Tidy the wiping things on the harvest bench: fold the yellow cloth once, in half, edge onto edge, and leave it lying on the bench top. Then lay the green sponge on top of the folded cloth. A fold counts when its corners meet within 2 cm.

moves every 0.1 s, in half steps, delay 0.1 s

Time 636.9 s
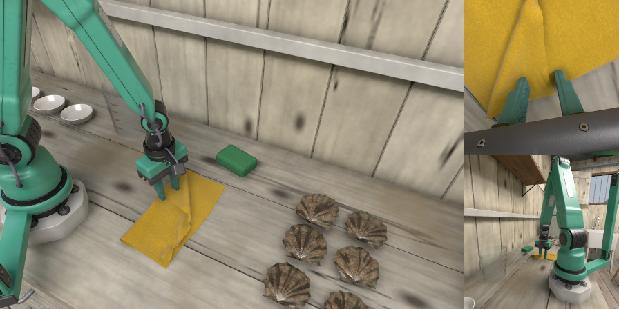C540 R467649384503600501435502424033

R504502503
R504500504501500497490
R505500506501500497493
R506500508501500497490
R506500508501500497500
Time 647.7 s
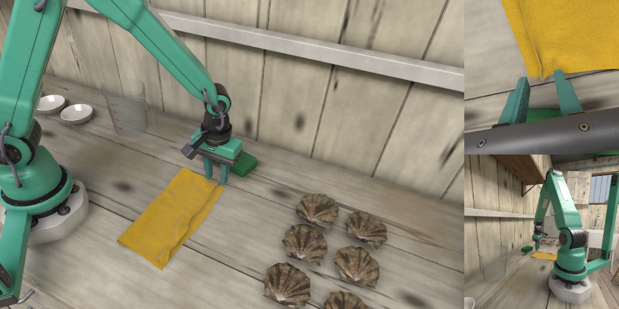C540 R496642391500600500410500544027

R498534496
R499524498
hold
hold
R500500500500500500489
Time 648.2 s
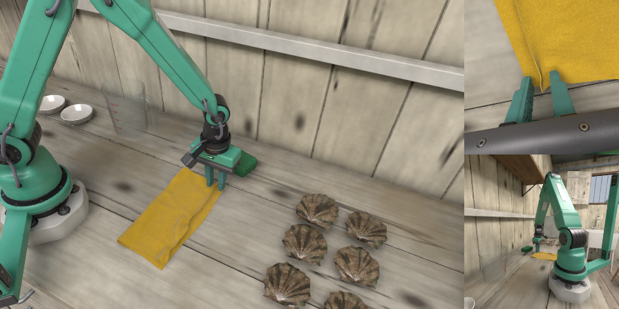C540 R496648390500600500410500544022

R500500500
hold
hold
R501500502500500500495
R500500500500500500495
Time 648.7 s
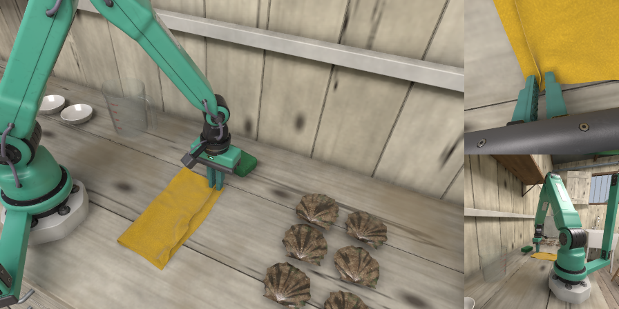C540 R496648390500600500410500544011

R500500500500500500495
R500500500
hold
hold
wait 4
R509496496
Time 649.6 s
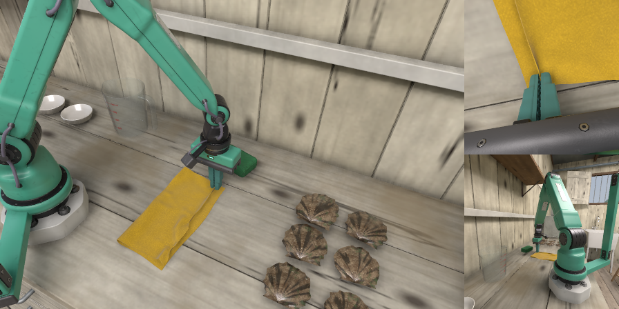C540 R496648390500600500410500544002

R518492491
R525494487
R525498487
hold
hold
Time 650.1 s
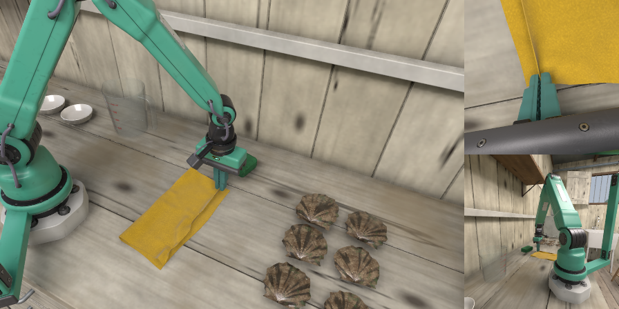C540 R499647389500600500410500544002

R504500498
hold
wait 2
R497486499500504500500
R496470496500508500500
R496454491500512500500
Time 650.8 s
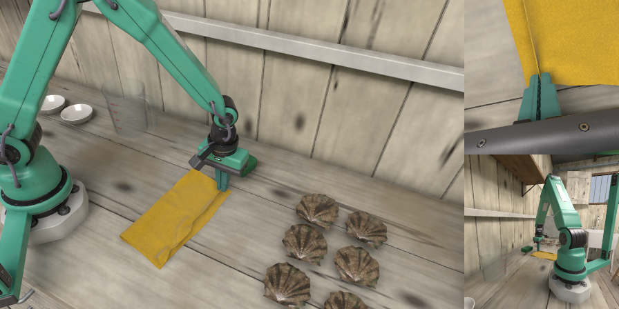C540 R500647388500600500411500545002

R495448487500514500500
R499452485500512500500
R499460485500510500500
R501474488500508500500
hold
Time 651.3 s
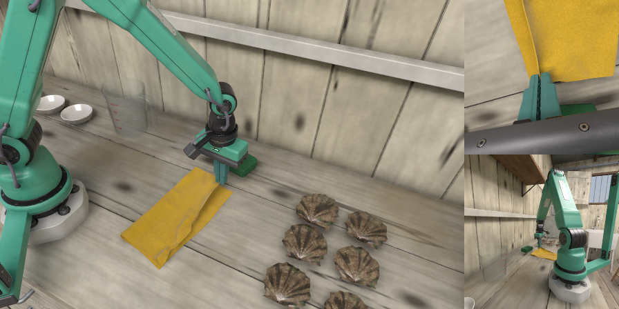C540 R499638386500600500414500552002

hold
hold
hold
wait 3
R483494506500490500500
R463488512500478500500
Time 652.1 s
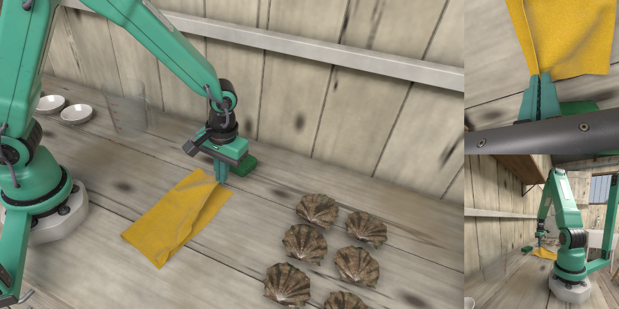C540 R499636385500600500416500554002

R442488518500466500500
R432494521500458500500
R432514521501454502500
R442532518499454503500
R457546513501462502500
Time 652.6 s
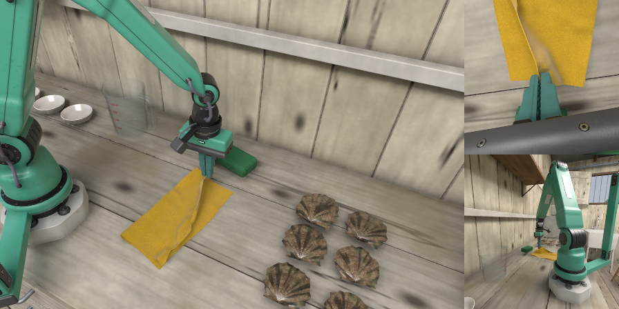C540 R490635388500600500406500534002

R470554506500470500500
R481552503500480500500
R489548501500486500500
R494532501500492500500
R498518501
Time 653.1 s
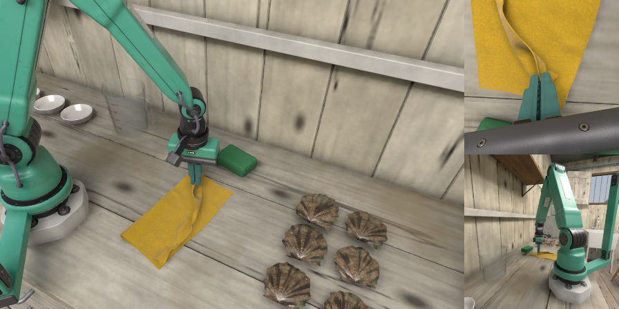C540 R483646390500600500401500514002

hold
hold
hold
R494488501500488500500
R487476500500478500500
R479472502500466500500
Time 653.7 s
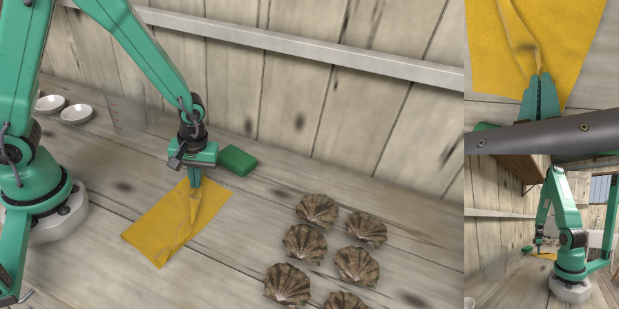C540 R483647390500600500401500512002

R472478503500460500500
R470488502500458500500
R467498501500458500500
R469508500500460500500
R471516501500464500500
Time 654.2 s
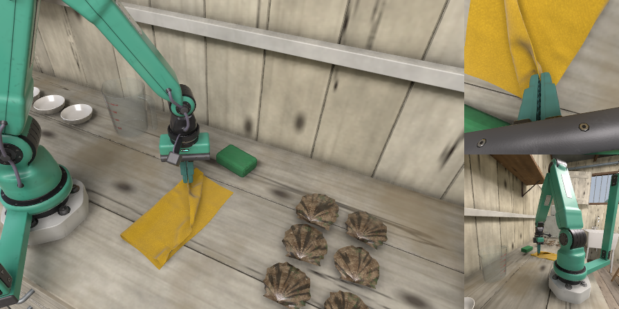C540 R478643390500600500401500486002

R476522501500468500500
R478526500500472500500
hold
R491512500500490500500
hold
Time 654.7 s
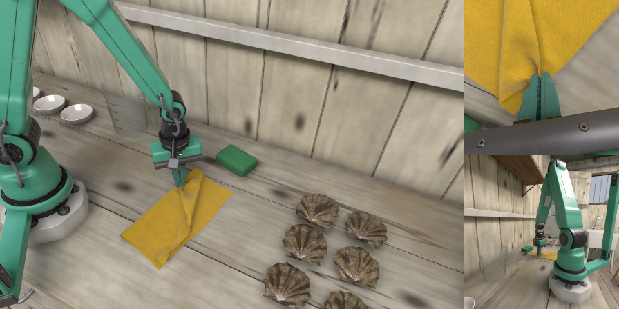C540 R473647390500600500407500465002

hold
R500500500
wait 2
R499500498
R497500499
R496500497
R496500497
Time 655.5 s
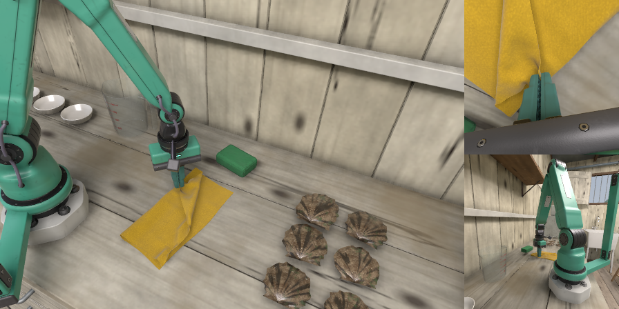C540 R472647390500600500407500464002

R496500497
R495500498
R495500498
R501490497500504500500
R510472497500510500500
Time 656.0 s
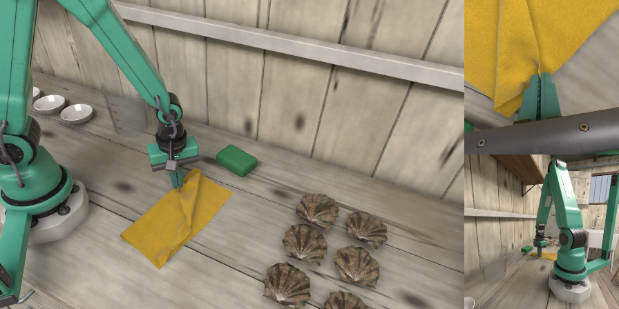C540 R471647390500600500407500464002

R528454497500524500500
R549442495500542500500
R567446495500560500500
R584458493500574500500
R592478492500582500500
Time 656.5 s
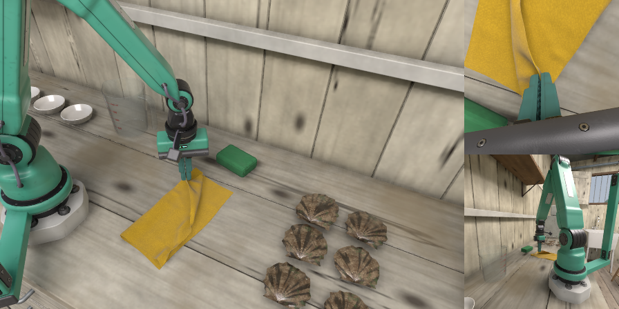C540 R479638389500600500401500487002

R597498492500584500500
R590520493500580500500
R582540494500572500500
R564550494500560500500
R547552496500544500500
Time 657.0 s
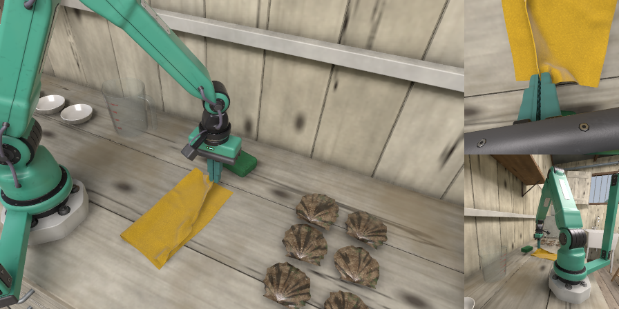C540 R497640388499600500409499540002

R530542498499528498540
R515526499499514498540
R506512499499506498540
R502504499500502500538
R500500500500500500500
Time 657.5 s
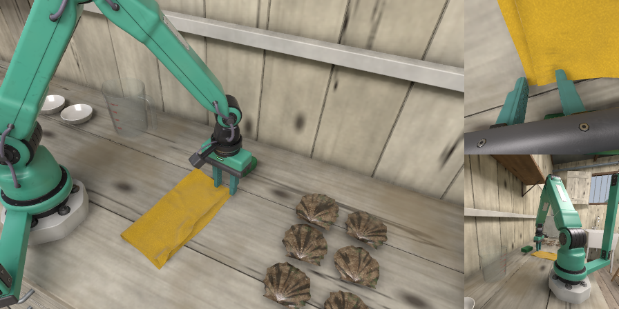C540 R502647387500600500416500555042

R500500500
hold
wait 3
R500480504500494500500
R502458513500482500508
R504434530500456500500
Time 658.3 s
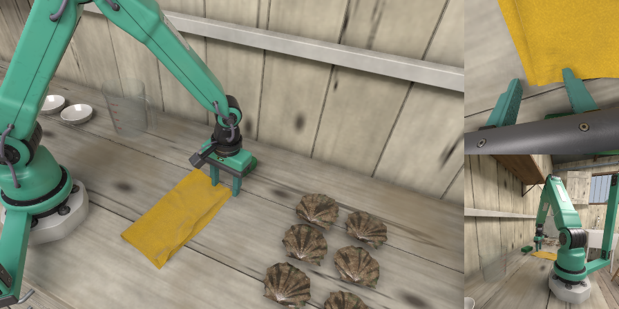C540 R502646387500600500416500554052

R506422548500426500517
R508426565500400500500
R508440574500384500509
R511462580500378500500
R511484580500378500507
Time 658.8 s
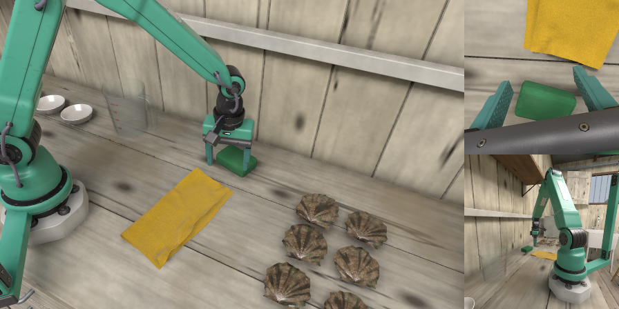C540 R503633397500600500400500508078

R509504576500382500500
R508516570500392500503
R506520557500410500500
R505518545500432500500
R503510528500458500500
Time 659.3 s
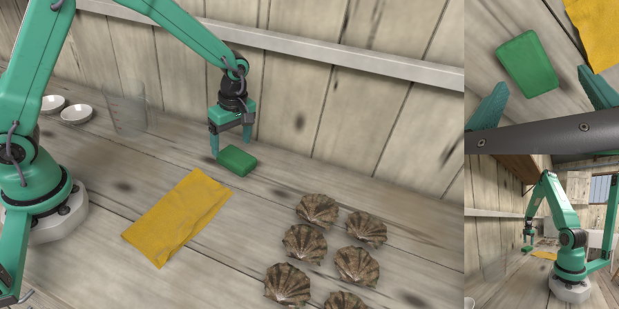C540 R505633411500600500424500436088

hold
hold
hold
hold
R509518496500502500497
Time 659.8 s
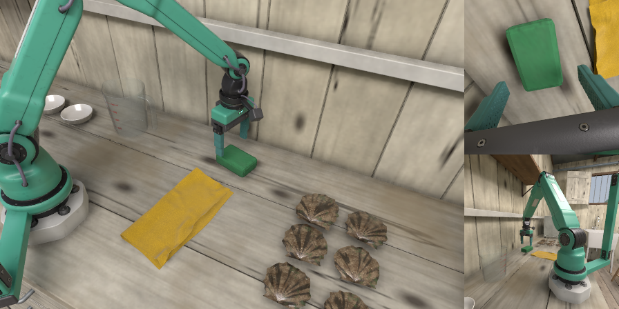C540 R505634415500600500437500423088

R517534494
R519552493
R515560495501502497497
R509560496
R505552497501502497497
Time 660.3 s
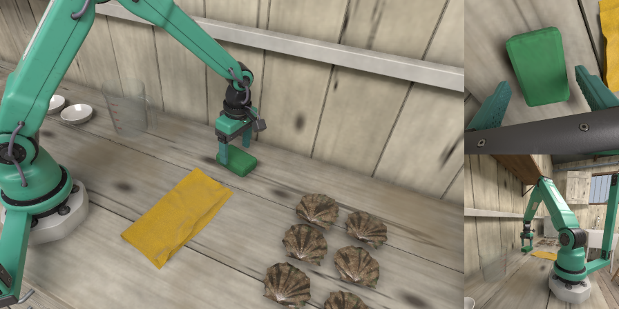C540 R508642414500600500436500423082

R501536497500500500500
R500518500500500500497
hold
R500500500500500500497
R500500500
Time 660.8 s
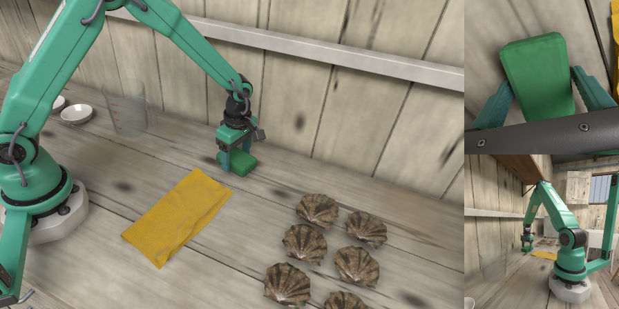C540 R508647414500600500436500423073

R500500500500500500497
hold
R500500500500500500497
hold
R500500500500500500497
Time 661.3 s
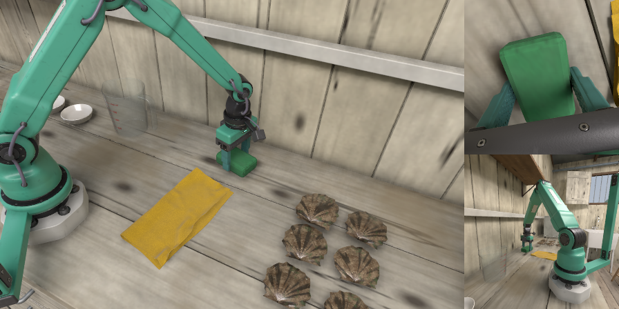C540 R508647414500600500436500423067

hold
R500500500500500500497
hold
R500500500500500500497
R498488496
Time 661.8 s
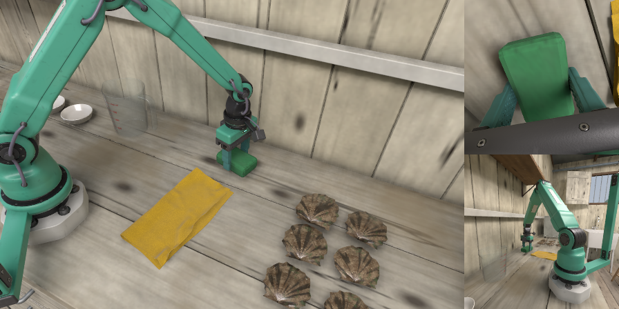C540 R508647414500600500436500423060

R494466492500502500497
R482442478500514500500
R469428460500532500497
R455434442500552500500
R444454430500568500497
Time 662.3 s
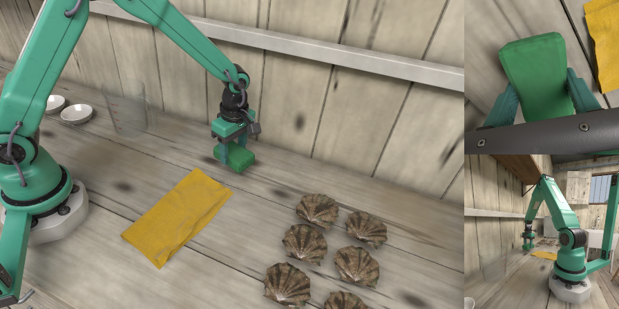C540 R504637408501600500426501433056

R439474423501578502500
R438488421501584502497
R437496420501586502500
R437500420501586502497
R437500420501586502500
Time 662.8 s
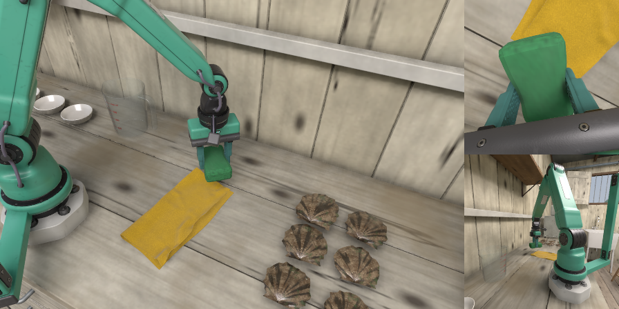C540 R493634394501600500403501477052

R437500420500586500497
R438504421500584500500
R439512423500580500497
R445528431501570502500
R452546441501558502497
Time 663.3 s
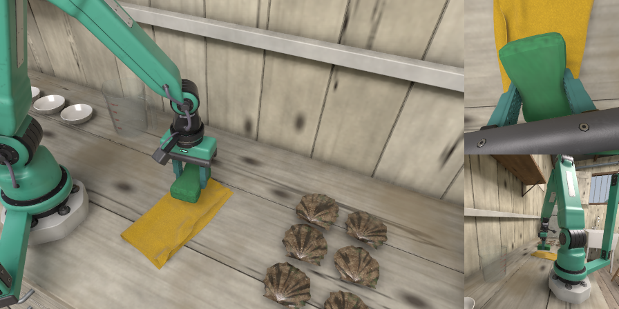C540 R480636377501600500408501539049

R464558455501540502500
R477562471500524500500
R486550485500510500536
R494530492500504500500
hold
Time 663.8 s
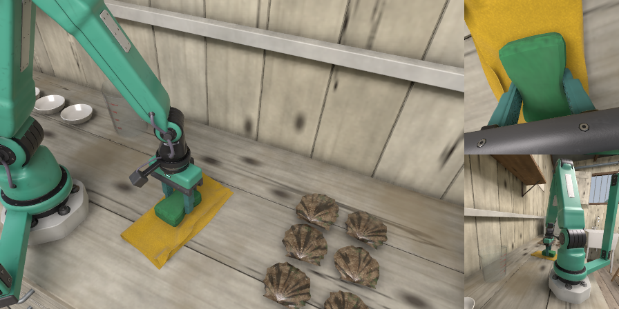C540 R475646371500600500416500555048

hold
hold
hold
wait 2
R501482502
R500462500
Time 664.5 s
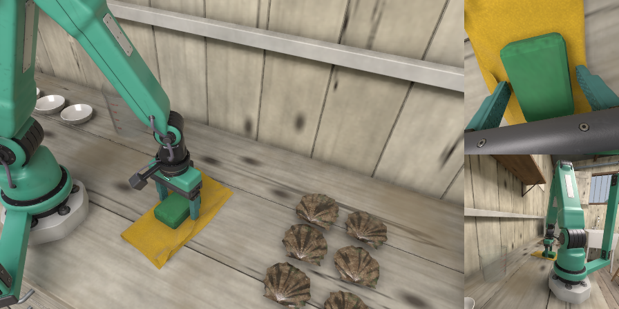C540 R475646371500600500417500555084

R500434500
R500414500
R500404500
R498404501
R498420501
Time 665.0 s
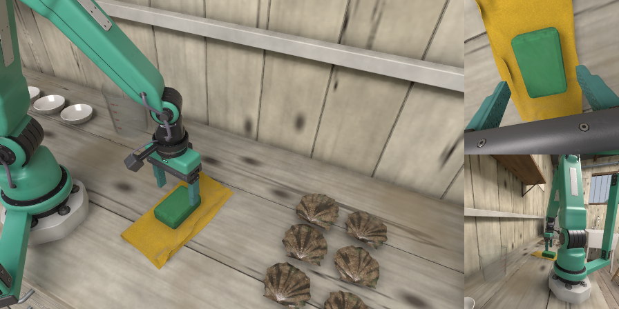C540 R475632371500600500417500555084

R500438500
R500464500
R500482500
hold
hold
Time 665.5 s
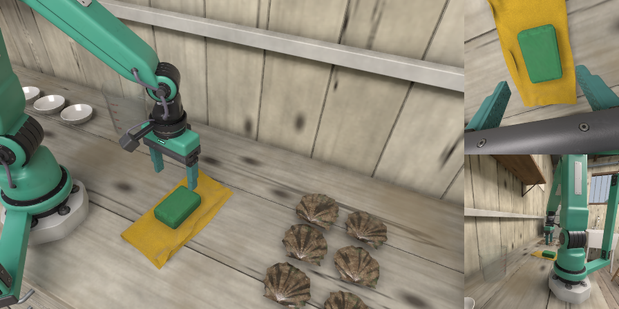C540 R475622371500600500417500555084

hold
hold
hold
hold
hold
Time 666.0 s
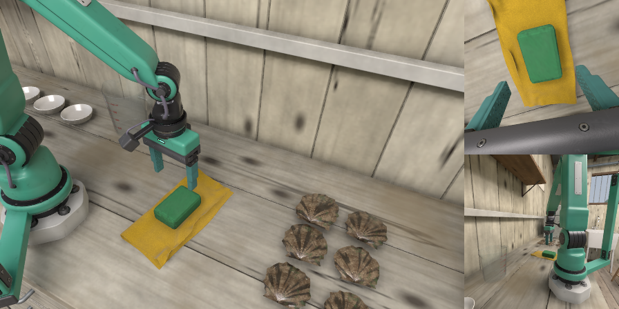C540 R475622371500600500417500555084

hold
hold
hold
hold
hold
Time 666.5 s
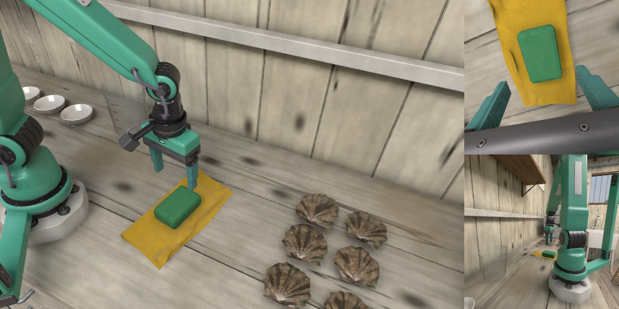C540 R475622371500600500417500555084

done
